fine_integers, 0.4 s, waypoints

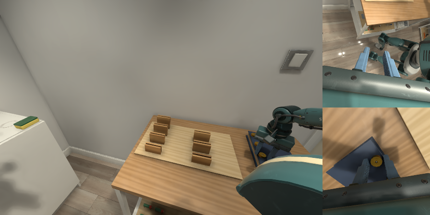R 214 -613 836, 0 0 -100, 95 33 0, 34. L 399 208 1132, -6 -56 -83, -91 -32 27, 32. Base. Head -28 30. Camera 109 -43 1282, 76 -41 -50, -48 -88 0
21419,-61294,83602,18231,25577,-33,3409,39918,20819,113249,21671,-14166,3675,3238,0,0,0,-4970,5200

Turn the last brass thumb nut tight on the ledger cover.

21441,-61258,83564,16171,26925,-41,2529,39926,20817,113210,21672,-14164,3671,3238,-1,3,-2,-4965,5201
